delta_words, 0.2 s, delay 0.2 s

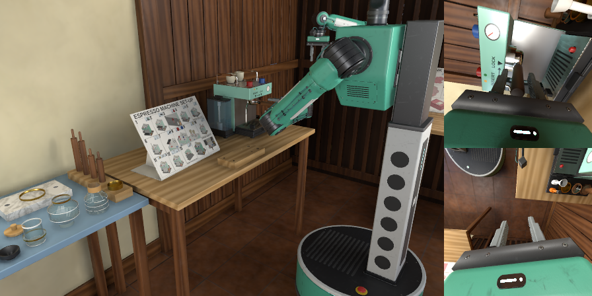R 513 223 1939, -1 100 1, -91 -1 41, 43. L 256 449 1857, -79 -1 62, 0 100 1, 43. Base. Camera 628, -1 35 94, 100 2 0

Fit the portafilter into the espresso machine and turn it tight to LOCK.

R right 0 L right 48 near 32 tipaway 0 B500500500
